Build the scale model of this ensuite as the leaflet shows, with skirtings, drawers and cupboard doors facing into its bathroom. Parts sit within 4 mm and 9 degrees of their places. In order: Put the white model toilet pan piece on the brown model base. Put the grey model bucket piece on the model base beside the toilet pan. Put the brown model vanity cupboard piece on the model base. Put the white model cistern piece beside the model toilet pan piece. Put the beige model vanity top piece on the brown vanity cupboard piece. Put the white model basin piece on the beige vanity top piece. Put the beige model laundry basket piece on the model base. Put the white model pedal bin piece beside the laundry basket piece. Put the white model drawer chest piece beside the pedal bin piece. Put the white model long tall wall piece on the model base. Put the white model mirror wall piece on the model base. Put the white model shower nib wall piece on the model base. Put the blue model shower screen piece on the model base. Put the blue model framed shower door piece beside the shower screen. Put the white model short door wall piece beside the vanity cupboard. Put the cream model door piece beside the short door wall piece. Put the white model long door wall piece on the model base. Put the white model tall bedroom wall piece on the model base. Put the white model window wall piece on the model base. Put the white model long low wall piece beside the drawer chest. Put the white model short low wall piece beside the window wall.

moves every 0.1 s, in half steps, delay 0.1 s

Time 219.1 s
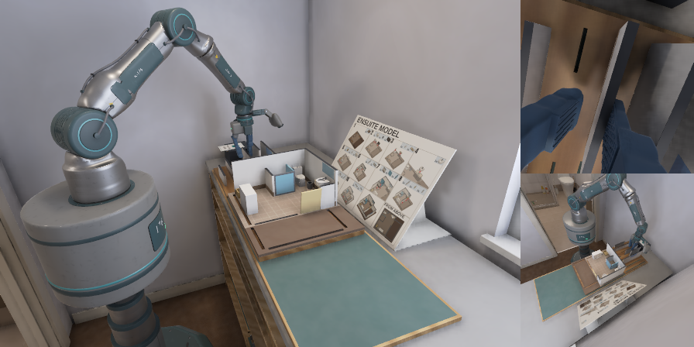C524 R480619568501600500595499530024e434490513

hold
hold
R498496499500500500476
hold
hold
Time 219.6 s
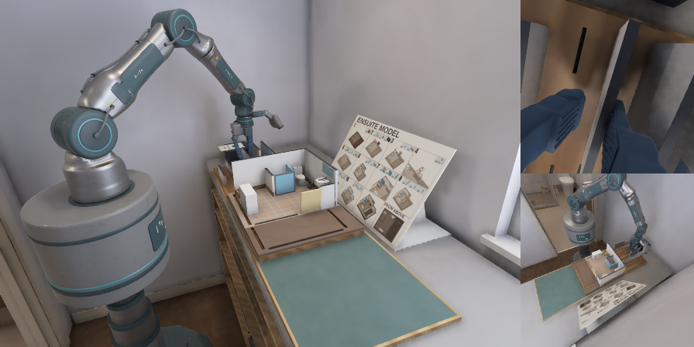C524 R480620568501600500595499530014e435491513

hold
hold
hold
R499486497
R499474497
R497456497
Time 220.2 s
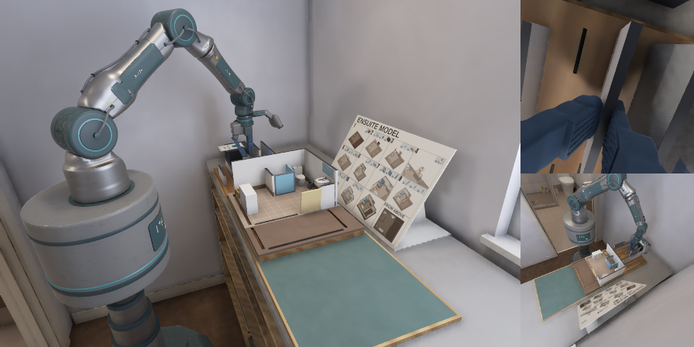C524 R480618568501600500595499530007e435490513

R497442495
R499416491500502500500
R502396482500506500500
R506384468500512500500
R507388454500518500500
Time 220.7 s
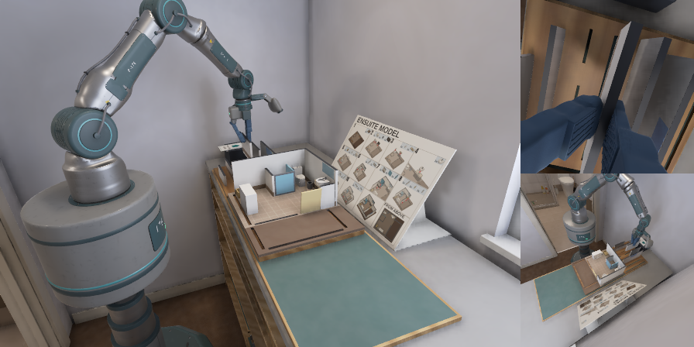C524 R480599566501600500596499527007e430481507

R511402437498524501500
R514418421498530502500
R520438402500538500500
R524456386500546500500
R525470373498550500500
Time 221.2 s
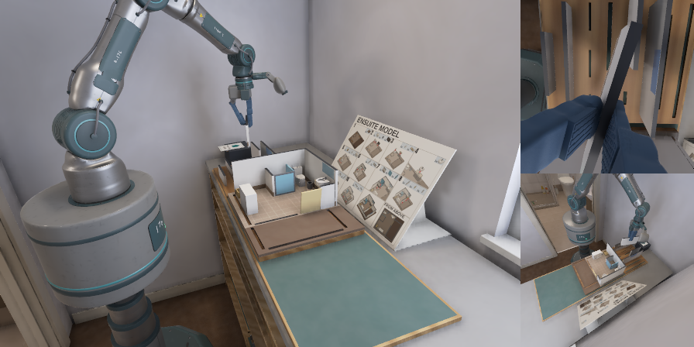C524 R484579546501600501600499501007e425467491

R525480371498550500500
R526484370498552500500
R527486369498552500500
R527486368498552501500
R526486367497552499500
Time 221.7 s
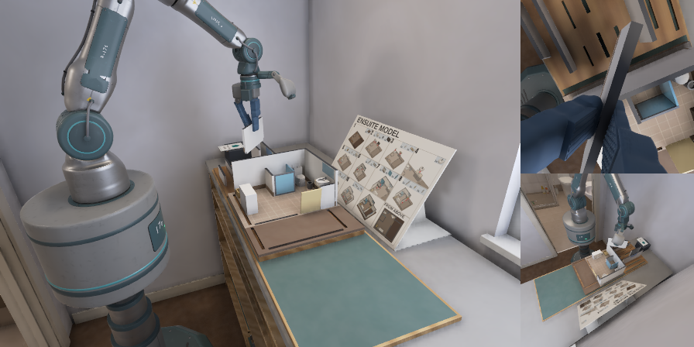C524 R491574514501600501590499457007e422459474

R527484368497552499500
R528486369497552499500
R527490371498550501500
R526496375497550500500
R523512385497546500500
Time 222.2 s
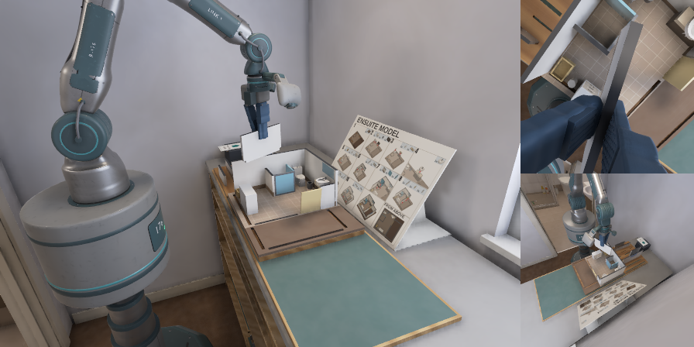C524 R498572481500600500562500421007e421455460

R522532398498540499500
R517558417498532499500
R514578433498526499500
R511600452498518499500
R506614468498514499500
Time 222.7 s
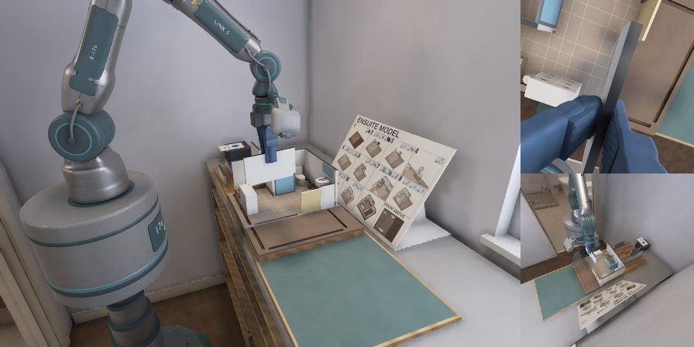C524 R503585459500600500535500406007e429458453

R502614484
R500600494
R498574499
R497548501
R497522501
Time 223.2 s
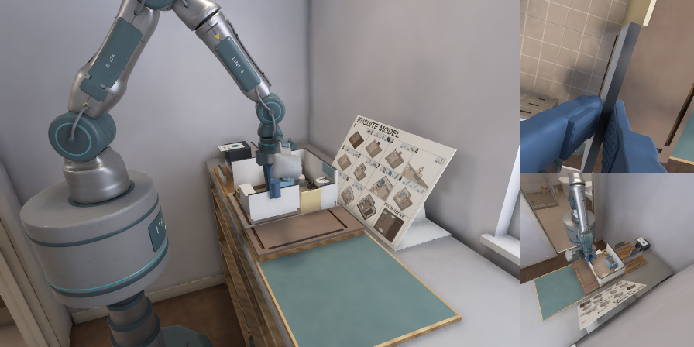C524 R504609456500600499531499405007e445469452

hold
R498498499
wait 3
R497498501
hold
R497498501
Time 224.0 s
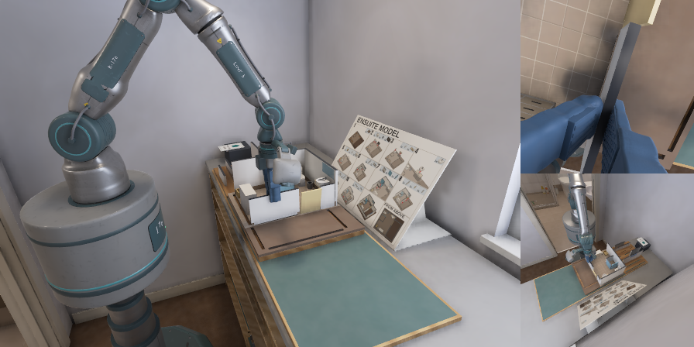C524 R504611456501600499531499405007e447470453

R497498501
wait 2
R500498500
R504500501500502500500
R506504502
R504506501498502499500
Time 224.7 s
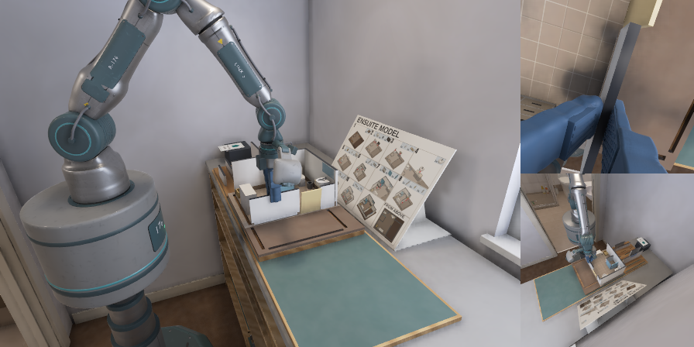C524 R505612456500600499531499405007e448471453

R502508501
R500510500
R498512499
R496496499501500498500
hold
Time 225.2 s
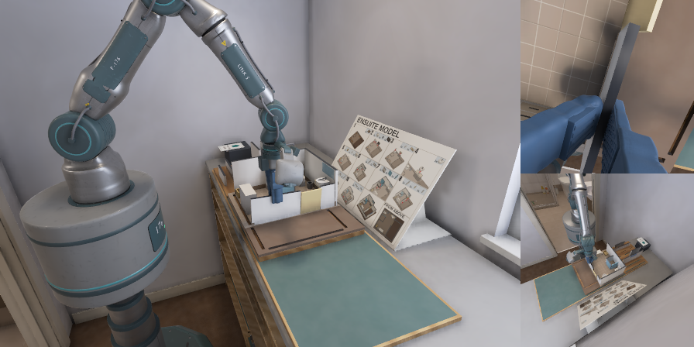C524 R505613456499600498530498405007e449472453

hold
hold
hold
hold
R497494501
hold
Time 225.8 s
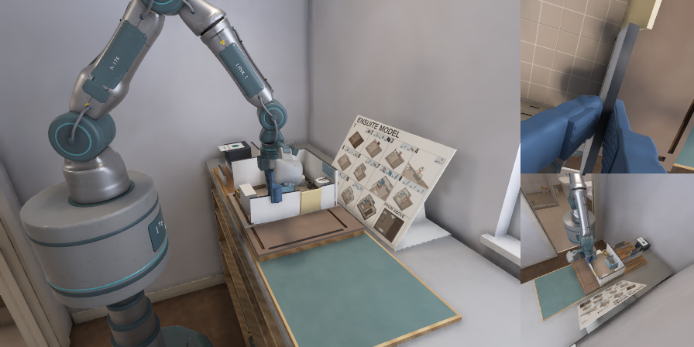C524 R505612456500600498530498405007e449471453

R498494499
R498496499
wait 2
R498498499501500498500
R494500498
R492502498501498498500
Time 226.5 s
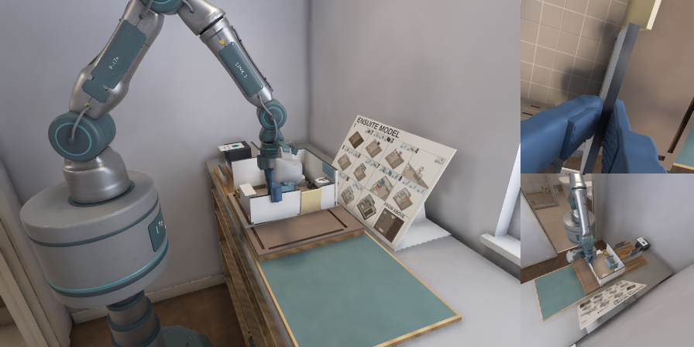C524 R505612456501600498530498405007e448471453

R494506498
R498508499
R498510499
R498512499
R498496499501500498500
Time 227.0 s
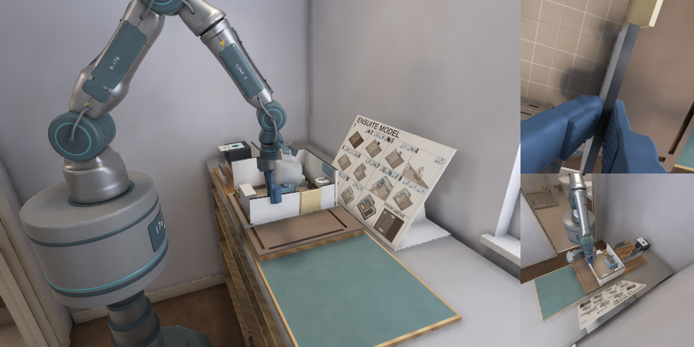C524 R505613456500600498531498405007e449472453

R496496499
hold
hold
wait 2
R498494499
R498490499
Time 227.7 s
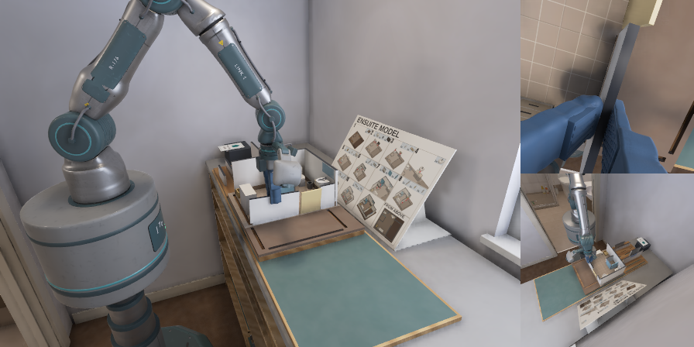C524 R504613456501600499531499405007e448471453

hold
hold
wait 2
R499498502
R499502502498500499500
R497504501
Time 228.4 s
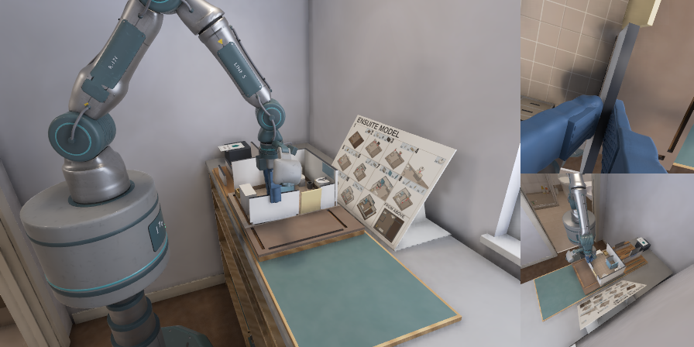C524 R505612456501600499531499405007e448471453

R498506499
R498508499
R498510499
R498498499
hold
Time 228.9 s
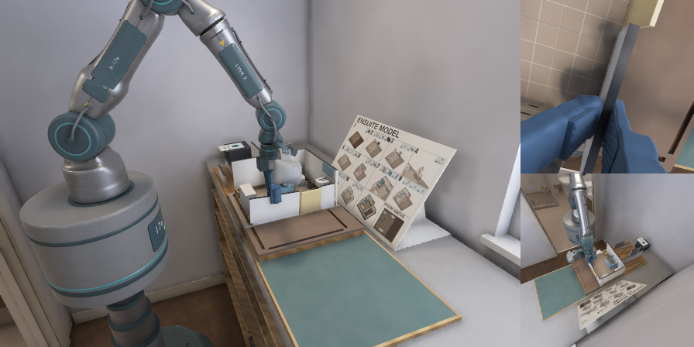C524 R505613456501600498531498405007e449472453

hold
hold
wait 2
R498494499
R498490499
hold
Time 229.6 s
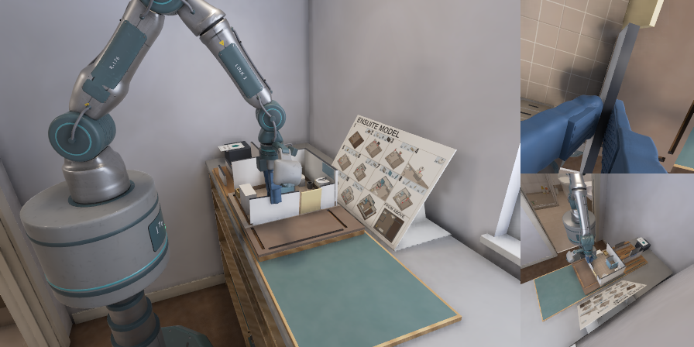C524 R505613456501600498531498405007e448471453

hold
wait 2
R500498500
R500502500500502500500
R500504500
R498506499
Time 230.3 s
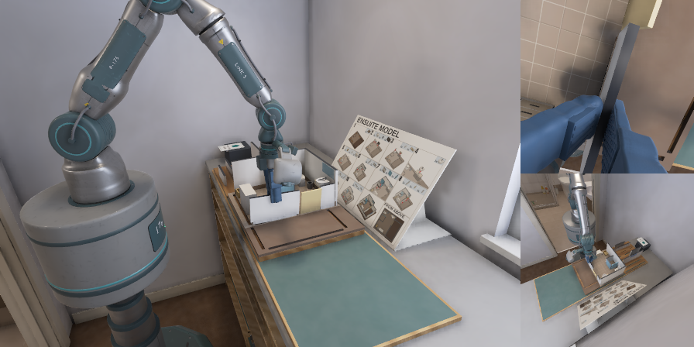C524 R505612456501600498531498405007e448471453

R498506499
R498510499
R498498499
hold
hold
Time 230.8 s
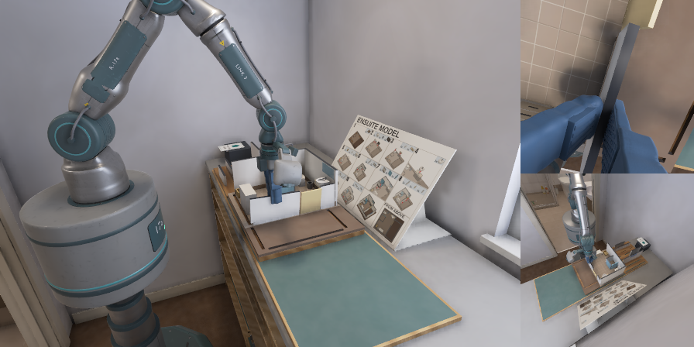C524 R505613456500600498530498405007e449472453

hold
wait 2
R498494499
R498490499
hold
hold
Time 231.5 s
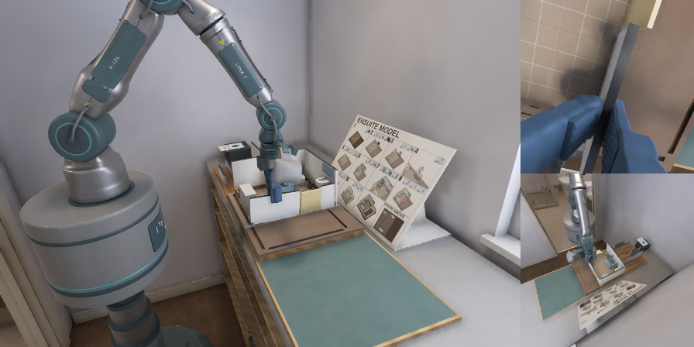C524 R505612456501600498530498405007e448471453

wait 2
R496498499
R492502498
R492504498499500497500
R496506499
R498506499
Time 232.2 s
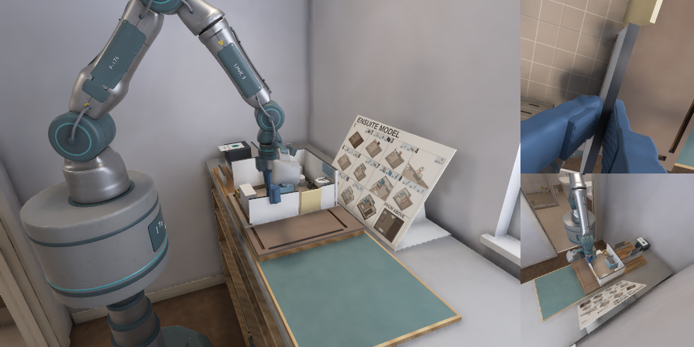C524 R504613456501600498530498405007e448471453

R498510499500500500500
R498514499
R498498499
hold
hold
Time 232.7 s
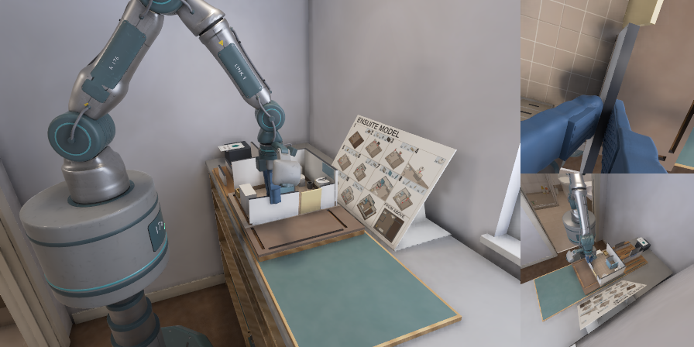C524 R504613456501600498531498405007e448471453

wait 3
R498496499
R498494499
R498490499501500498500
R500490500502500494500
R502490501502500492500
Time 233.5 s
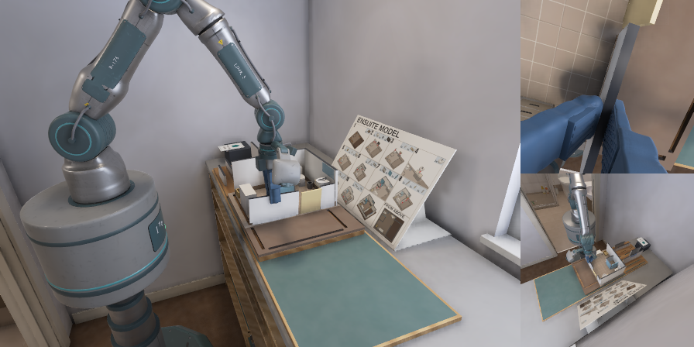C524 R504612456501600498531498405007e448471453

R504490501501500492500
R504492501500500494500
hold
hold
hold
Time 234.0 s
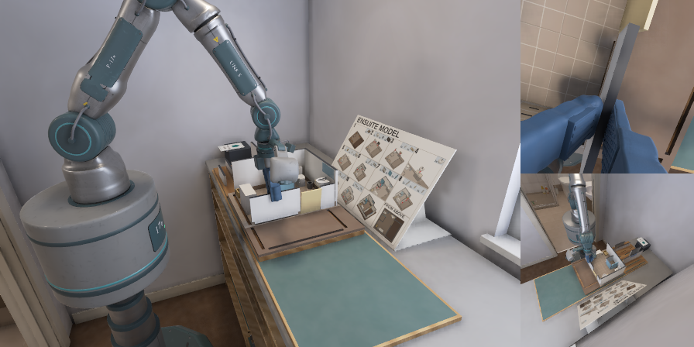C524 R505611456507600499531497405007e446469453

R497498501502498501500
R499500502
R501502503
R499504502
R497504501
R498506499
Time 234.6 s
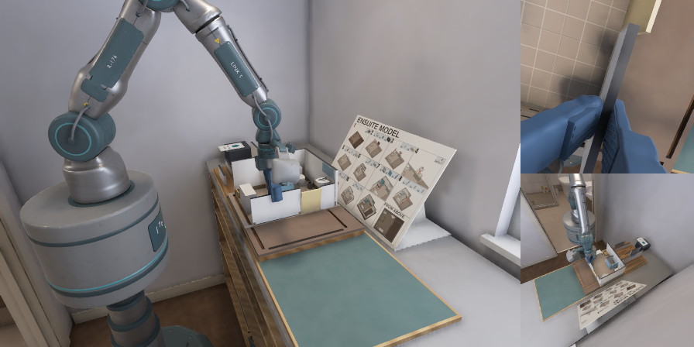C524 R506612457506600500531498405007e447470453

R498506499
R500498500500500500500
hold
hold
hold
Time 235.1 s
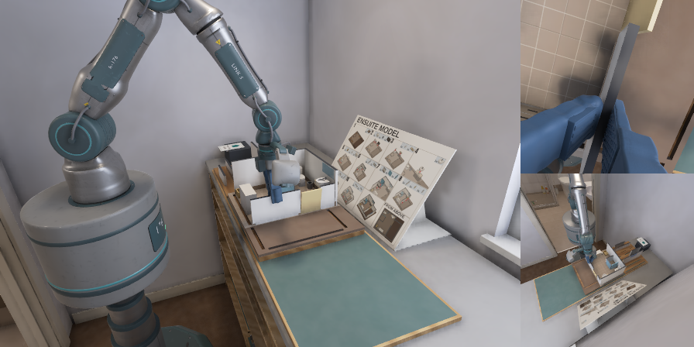C524 R505612457506600500531498405007e447470453

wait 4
R498498499
R498500499
R498502499
R498504499
R498504499
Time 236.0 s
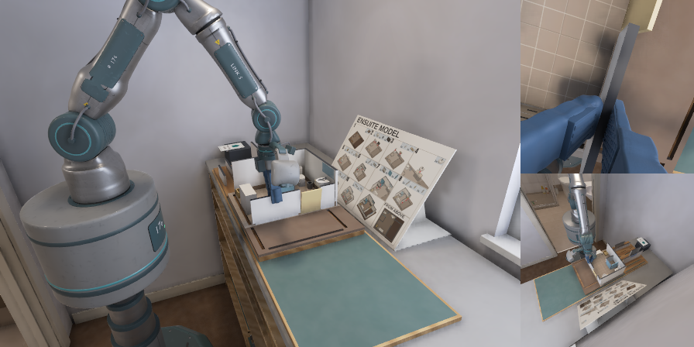C524 R505613456507600500531498405007e447470453

hold
R497500501
hold
hold
R498498499500500500510
